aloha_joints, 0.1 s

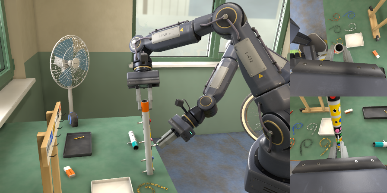R joints -26 69 24 98 27 -24 114, 434 268 124, 40 69 -60, 86 -50 0, 9. L joints -27 48 -50 70 -11 93 119, 471 325 278, -44 35 -83, 74 66 -11, 25. Torso joints 561. Camera -32 913 582, 62 -72 -33, -75 -66 4
[-0.479, 0.831, -0.870, 1.230, -0.199, 1.616, 2.083, 0.23, -0.448, 1.206, 0.425, 1.710, 0.471, -0.419, 1.998, 0.08, 0.561]

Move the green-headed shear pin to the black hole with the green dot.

[-0.473, 0.833, -0.864, 1.248, -0.188, 1.595, 2.083, 0.00, -0.465, 1.221, 0.415, 1.670, 0.487, -0.401, 1.991, 0.00, 0.560]
